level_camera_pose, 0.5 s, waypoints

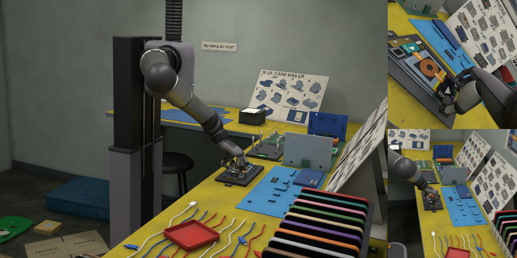R 155 484 1370, 1 100 2, 90 0 -44, 23, tips 13 15 90, 13 63 91, 5 36 62, -9 34 55. Base. Camera 515, 1 24 97, 100 -4 0
R539621593501600502590500456023t500500500i500500500m500500500r500500500 B500500500

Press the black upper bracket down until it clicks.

R539621592500600501590500456020t500498500i501491500
